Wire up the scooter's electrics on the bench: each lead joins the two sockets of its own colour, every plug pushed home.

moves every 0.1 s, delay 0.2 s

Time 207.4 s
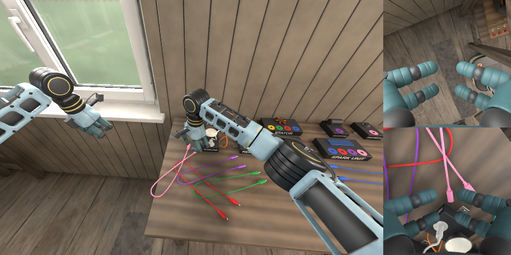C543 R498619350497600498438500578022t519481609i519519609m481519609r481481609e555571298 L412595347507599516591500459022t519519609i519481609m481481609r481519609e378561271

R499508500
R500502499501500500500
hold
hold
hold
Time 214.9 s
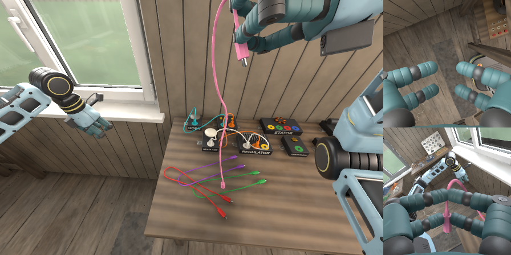C543 R506506304409531527539543582000t519495609i519506609m481510606r481489606e578562296 L412595347507599516591500459022t519519609i519481609m481481609r481519609e378561271

hold
B500499500
B500495500
B500488500
B500481500
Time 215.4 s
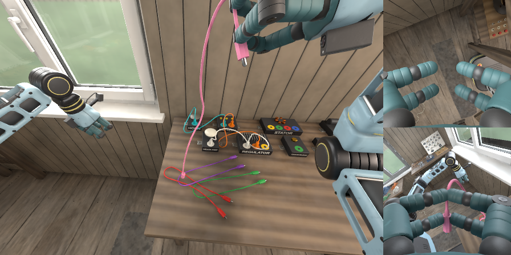C543 R506506304409531527539543582000t519495609i519506609m481510606r481489606e578562296 L412595347507599516591500459022t519519609i519481609m481481609r481519609e378561271

B500474500
B500467500
B500461501
B499456501
B499450500
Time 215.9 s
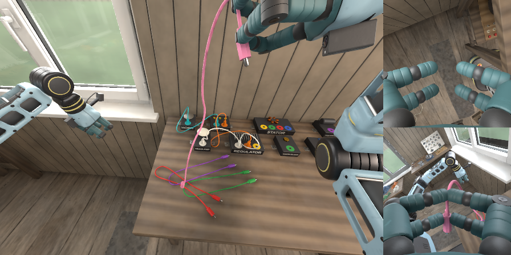C543 R507506304409531527539543582000t519495609i519506609m481510606r481489606e579562296 L412595347507599516591500459022t519519609i519481609m481481609r481519609e379561271

B500445500
B500441501
B500437501
B499434500
B499431500
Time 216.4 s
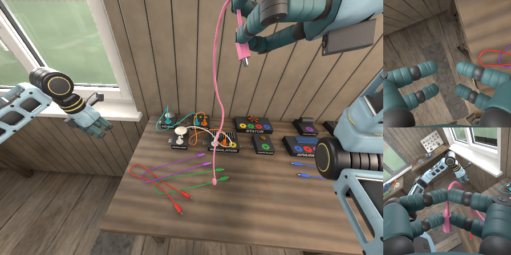C543 R507506304409531527539543582000t519495609i519506609m481510606r481489606e579562296 L412595347507599516591500459022t519519609i519481609m481481609r481519609e378561271

B499429501
B500428501
B500428500
B500428500
B499429501
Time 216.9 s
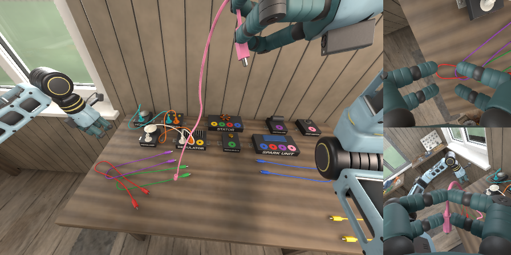C543 R506506304409531527539543582000t519495609i519506609m481510606r481489606e578562297 L412595347507599516591500459022t519519609i519481609m481481609r481519609e378561271

B499430501
B500432501
B500435500
B499439500
B499443500
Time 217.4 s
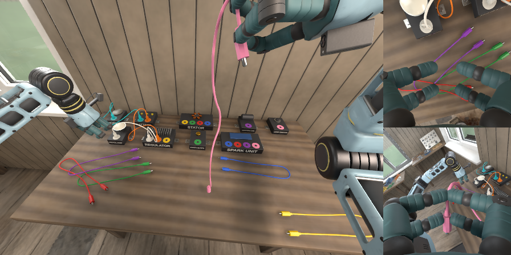C543 R506506304409531527539542582000t519495609i519506609m481510606r481489606e578562297 L412595347507599516591500459022t519519609i519481609m481481609r481519609e378561271

B500447501
B500452501
B500458501
B500464500
B500470500
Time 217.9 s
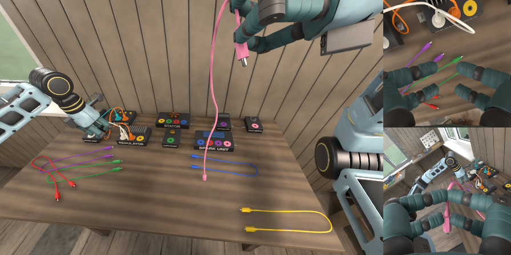C543 R506506304409531527539543582000t519495609i519506609m481510606r481489606e577562297 L411595347507599516591500459022t519519609i519481609m481481609r481519609e377561271

B500477500
B500484500
B500491500
hold
hold
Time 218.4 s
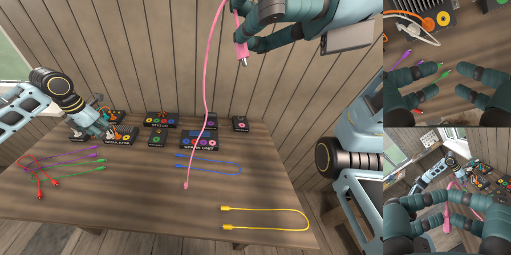C543 R506506304409531527538543582000t519495609i519506609m481510606r481489606e577562296 L411595347507599516591500459022t519519609i519481609m481481609r481519609e377561271

hold
hold
hold
hold
R504505504
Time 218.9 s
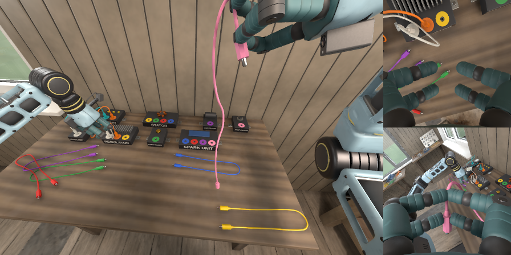C543 R506506304409531527539543582000t519495609i519506609m481510606r481489606e578562296 L412595347507599516591500459022t519519609i519481609m481481609r481519609e378561271

R507512511
R514524523501501499500
R521534534501503499500
R527544544503506497500
R530550550504508496500
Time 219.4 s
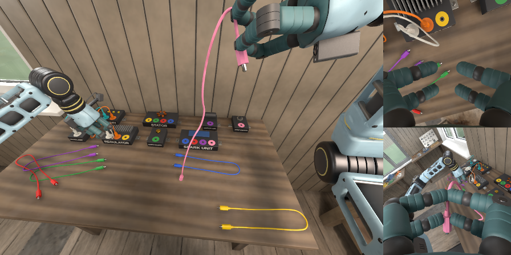C543 R508510308409531527539542582000t519495609i519506609m481510606r481489606e580566295 L412595347507599516591500459022t519519609i519481609m481481609r481519609e378561271

R530553553505510495500
R531554553506511494500
R531554553507513494500
R531553553508514494500
R531552553508514494500
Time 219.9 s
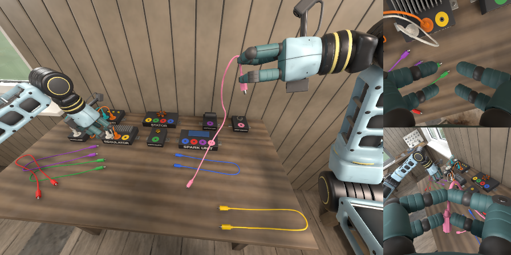C543 R520531330414533539550535579000t519495609i519506609m481510606r481489606e586583286 L412595347507599516591500459022t519519609i519481609m481481609r481519609e378561271

R531552553509514495500
R531552552509514495500
R531552552510515496500
R531552552510515496500
R530552552511514496500
